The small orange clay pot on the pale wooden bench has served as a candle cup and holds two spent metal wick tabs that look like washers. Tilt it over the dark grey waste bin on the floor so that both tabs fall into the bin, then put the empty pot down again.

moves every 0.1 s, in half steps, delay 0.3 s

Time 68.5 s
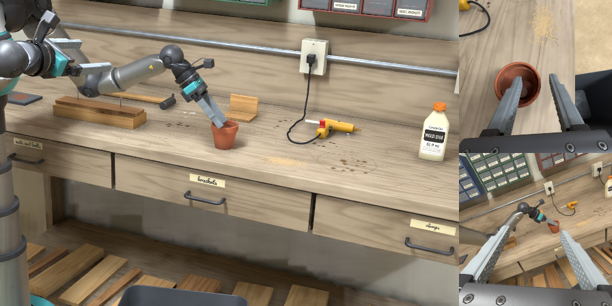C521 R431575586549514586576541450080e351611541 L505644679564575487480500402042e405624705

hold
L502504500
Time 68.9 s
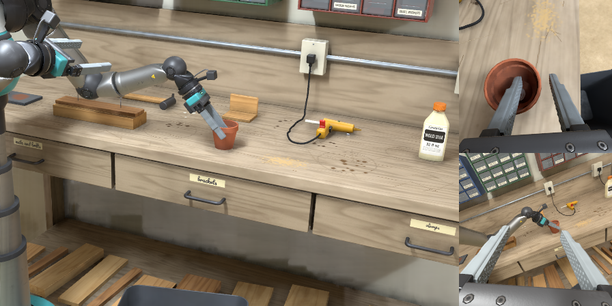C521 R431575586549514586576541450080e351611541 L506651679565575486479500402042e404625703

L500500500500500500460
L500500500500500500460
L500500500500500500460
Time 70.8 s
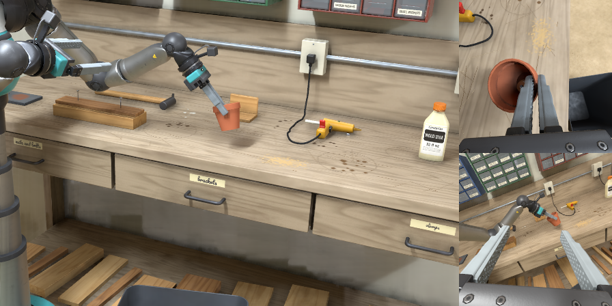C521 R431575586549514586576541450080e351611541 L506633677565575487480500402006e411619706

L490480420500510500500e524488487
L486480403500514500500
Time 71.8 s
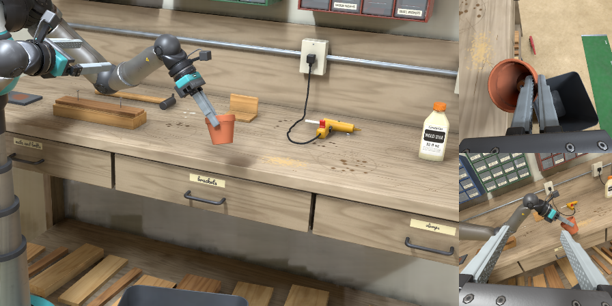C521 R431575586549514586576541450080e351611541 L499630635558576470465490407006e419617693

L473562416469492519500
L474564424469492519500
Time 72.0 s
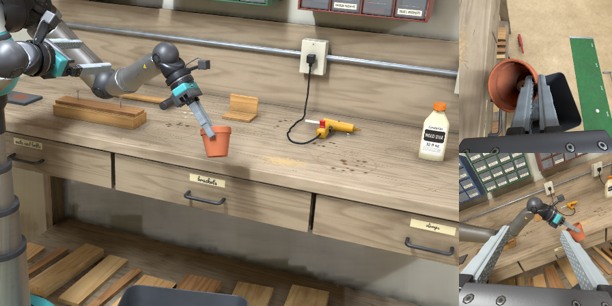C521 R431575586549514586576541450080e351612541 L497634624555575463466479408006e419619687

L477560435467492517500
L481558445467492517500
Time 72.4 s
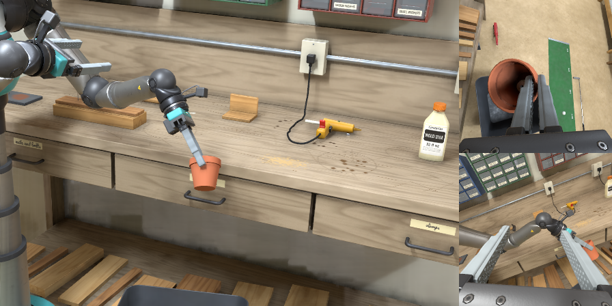C521 R431575586549514586576541450080e351611541 L492647606547571448476454414006e414624679

L487536466469492519500
L489528474469492519500
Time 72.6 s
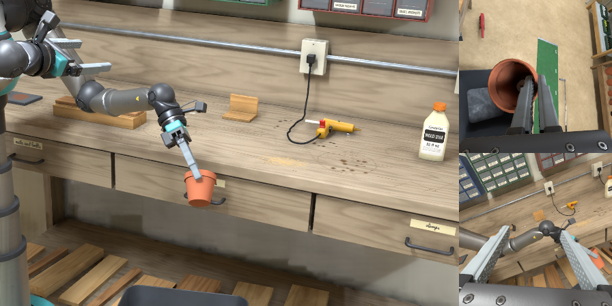C521 R431575586549514586576541450080e351611541 L490654601544567441481442420006e410626676

L492518481469492517500
L495512487469492517500
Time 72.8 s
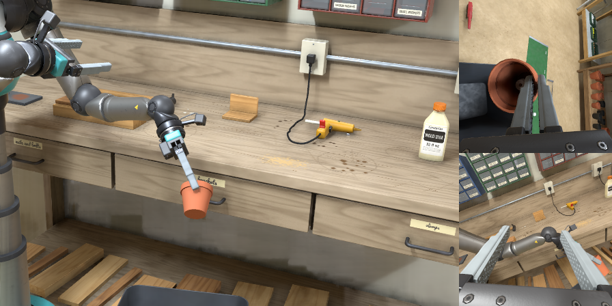C521 R431575586549514586576541450080e351611541 L488658596542563435488432427006e407628674

L496504491469492519500
L499498494469492519500
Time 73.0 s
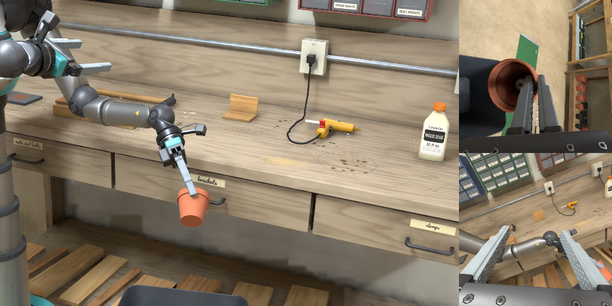C521 R431575586549514586576541450080e351611541 L487661594540557429495423436006e406628672

L499496496469492517500
L500494498469492517500
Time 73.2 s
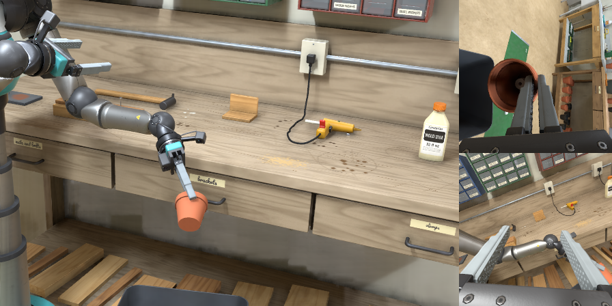C521 R431575586549514586576541450080e351611541 L487662592539551423502416446006e405629671

L500494498469492517500
L500494498469492519500
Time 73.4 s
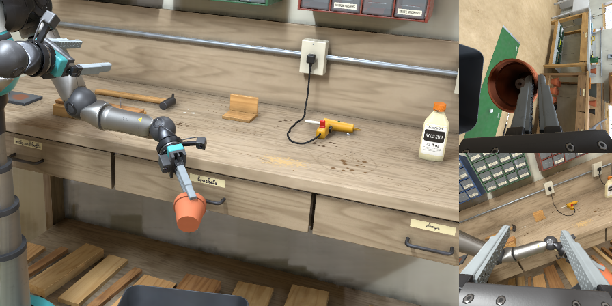C521 R431575586549514586576541450080e351611541 L487662592538544419509411456006e404629671

L500494498469492519500
L500492498469492517500
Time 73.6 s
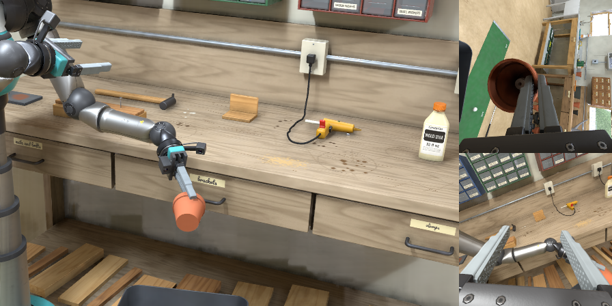C521 R431575586549514586576541450080e351611541 L487661591538536415516407468006e403630670

L502494500469492517500
L502494500467492519500
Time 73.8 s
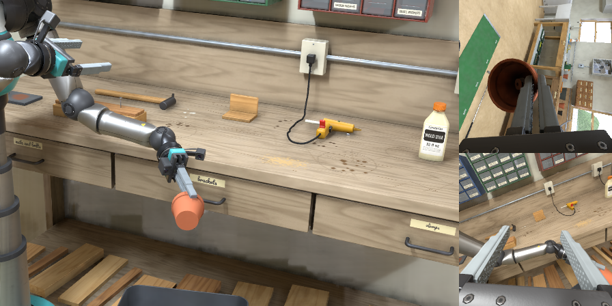C521 R431575586549514586576541450080e351611541 L487661591539528412523405479006e402630669

L502492500469492519500
L500494500469492517500
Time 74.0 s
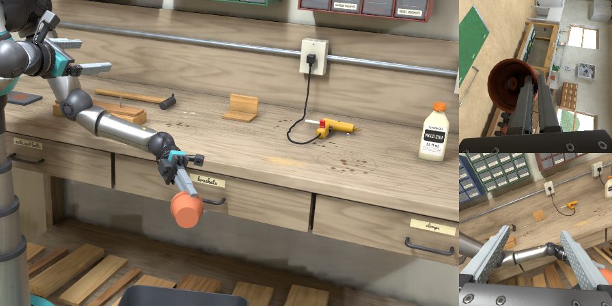C521 R431575586549514586576541450080e351611541 L487660591540520410529405491006e402630668

L500494500469492517500
L502494500469492519500
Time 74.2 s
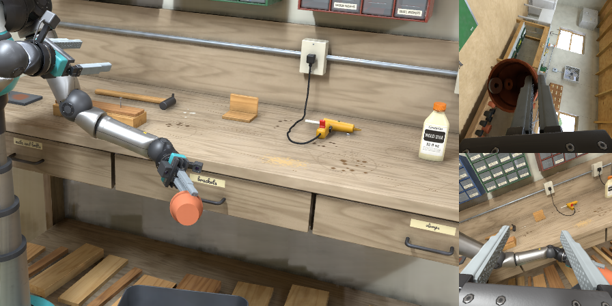C521 R431575586549514586576541450080e351611541 L487659591541512410536407504006e402630666

L502494502469492519500
L502496502469492517500
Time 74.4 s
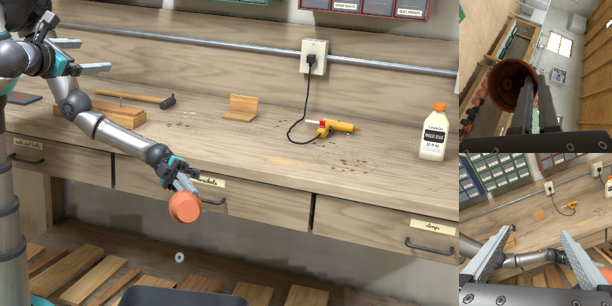C521 R431575586549514586576541450080e351611541 L487659591544504410541410516006e402629664

L502494500471494516500
L502494500475494515500
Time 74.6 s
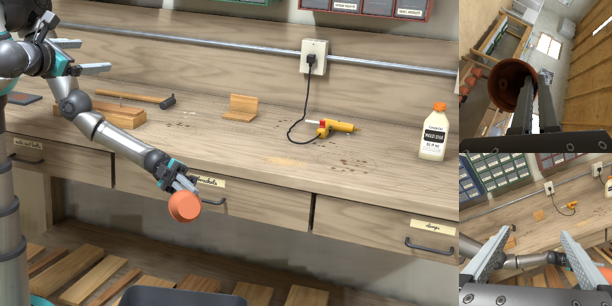C521 R431575586549514586576541450080e351611541 L488658591546496411546416528006e402628662

L500496502478494513500
L500498502480496510500
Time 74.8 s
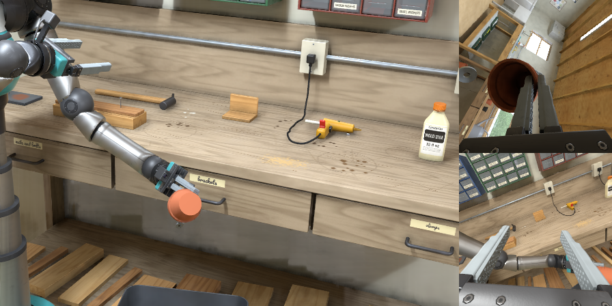C521 R431575586549514586576541450080e351611541 L488658591549488414550423539006e404627660

L502500502484498509500
L502496502489498506500e541472500
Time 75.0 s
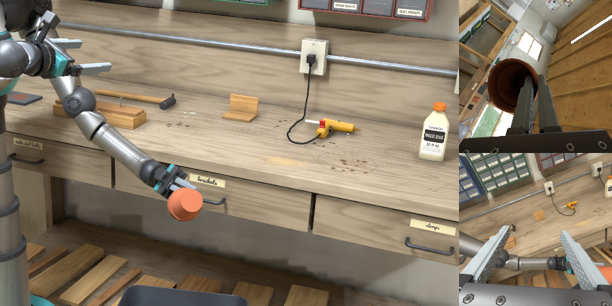C521 R431575586549514586576541450080e351611541 L488657591552483416553430547006e406626659

L500496500495498503500
hold
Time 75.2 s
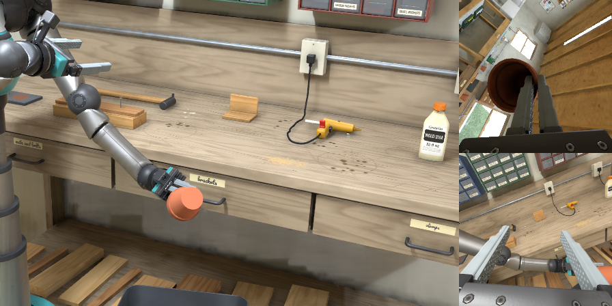C521 R431575586549514586576541450080e351611541 L488657592554479418555435553006e409623658

hold
L498500500
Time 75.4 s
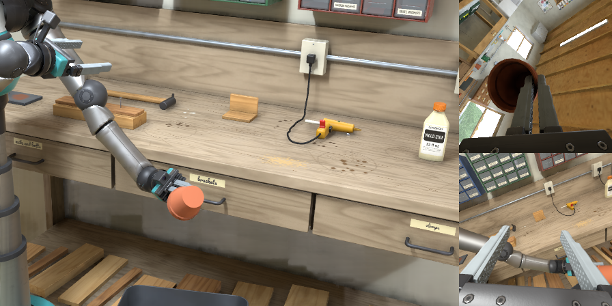C521 R431575586549514586576541450080e351611541 L488657592555477420556438556006e413620658

hold
L500500500498500500500
hold
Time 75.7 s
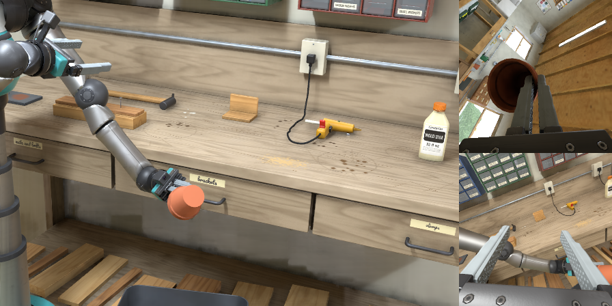C521 R431575586549514586576541450080e351611541 L488657592555477420556439556006e414620658

hold
L500502500505502495500e473518497
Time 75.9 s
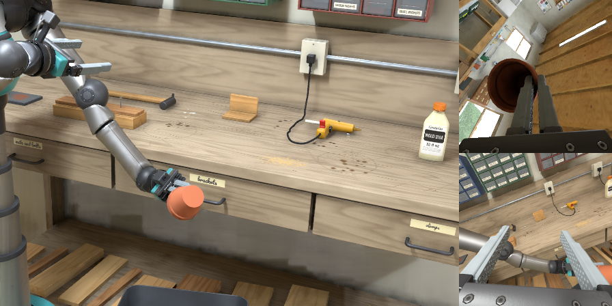C521 R431575586549514586576541450080e351611541 L488657592555477420556439556006e414620658

L500500500513504491500e453534497
L500500502520504490500
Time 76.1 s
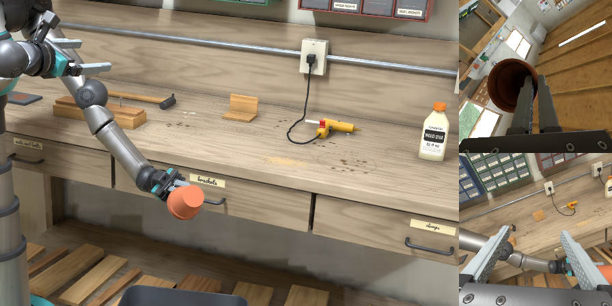C521 R431575586549514586576541450080e351611541 L488657592555477420556439556006e414620658

L497496496525506485500
L498500498529506482500
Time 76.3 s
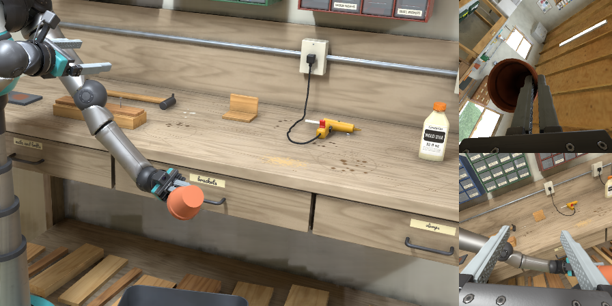C521 R431575586549514586576541450080e351612541 L488657591554478419556437555006e412621658

L498500498531508481500
L498500498531508481500
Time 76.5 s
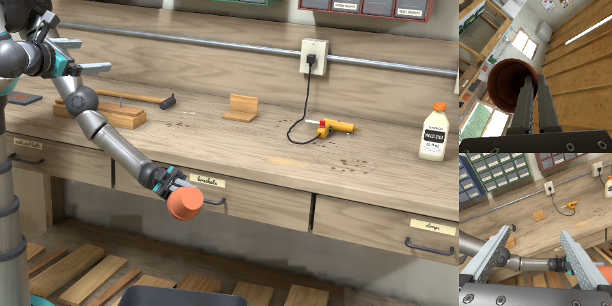C521 R431575586549514586576541450080e351612541 L488657592552482417554431549006e406625658

L498500500531508481500
L498500500531508481500
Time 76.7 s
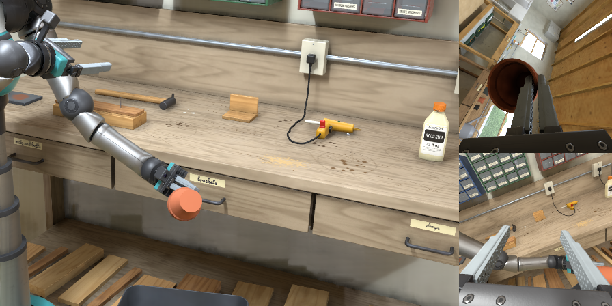C521 R431575586549514586576541450080e351612541 L488657591549488414550423539006e403627659

L498500500531508483500
L498500500531508483500
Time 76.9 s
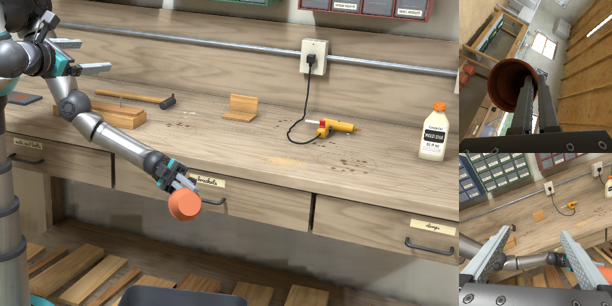C521 R431575586549514586576541450080e351612541 L487657591546496411546416528006e402629661

L498500500531508481500
L498500500531508481500
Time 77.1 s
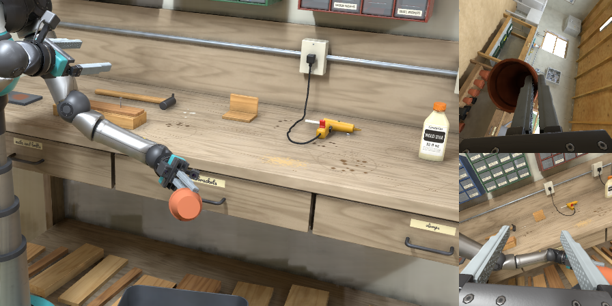C521 R431575586549514586576541450080e351612541 L487657591543504410541410515006e401630663

L500500500531508481500
L500500502531508481500
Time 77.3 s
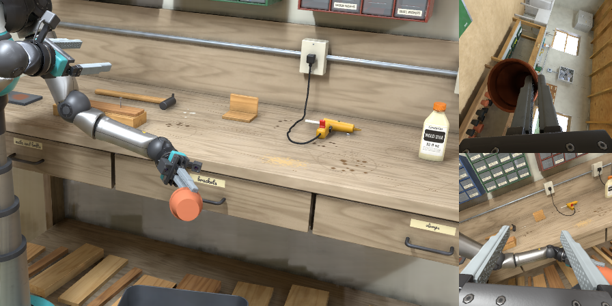C521 R431575586549514586576541450080e351612541 L487657591541513410535407503006e400631666

L500500502531508483500e508496511
L498500502531508483500
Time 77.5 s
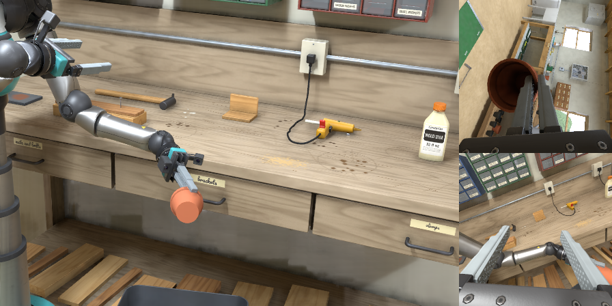C521 R431575586549514586576541450080e351612541 L487657591540521411529405491006e401631668

L500500502531508481500
L501500504531508481500
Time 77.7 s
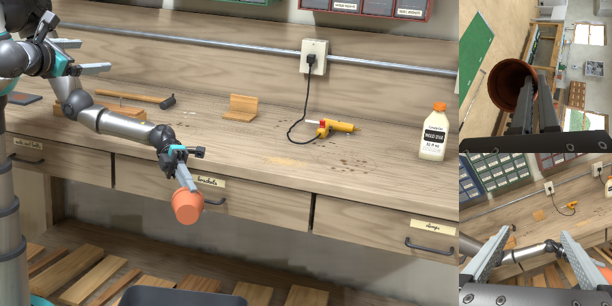C521 R431575586549514586576541450080e351612541 L487657591539529412522405478006e402631670

L501500504531508483500
L501498506531508483500
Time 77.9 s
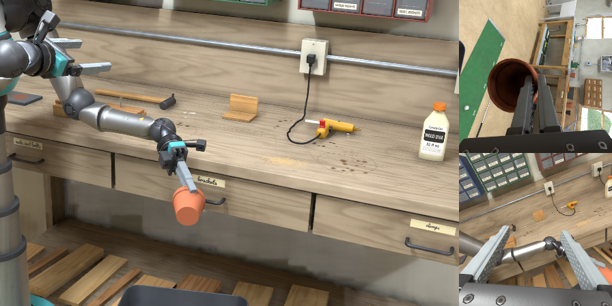C521 R431575586549514586576541450080e351611541 L487657591538537415515407466006e403630671

L502492508531510483500
L505486515533510483500
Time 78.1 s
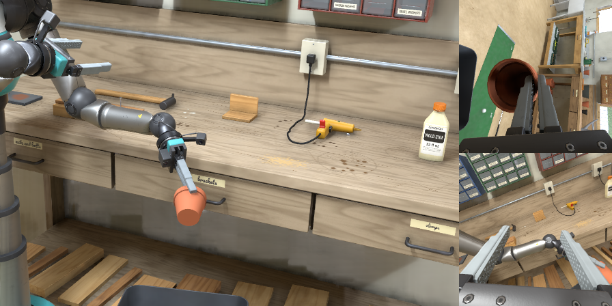C521 R431575586549514586576541450080e351612541 L487658592539544419508411455006e404630672

L506482521533510483500
L507478525531512483500
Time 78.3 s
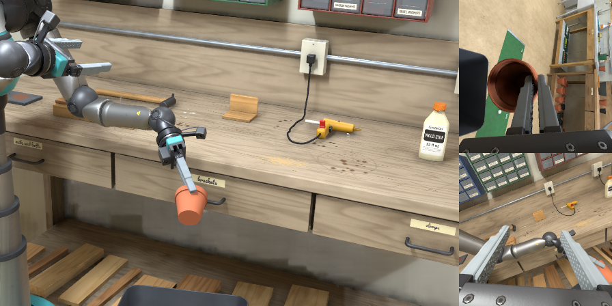C521 R431575586549514586576541450080e351612541 L487658592539552424501417444006e405629673

L510472531532512485500
L511466536532514487500
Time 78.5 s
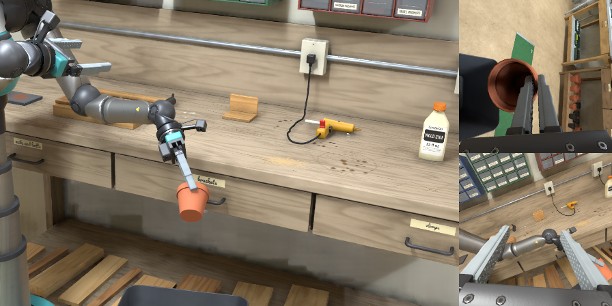C521 R431575586549514586576541450080e351612541 L488656594540559429494425434006e407628674

L513462542532514487500
L516458550532512487500
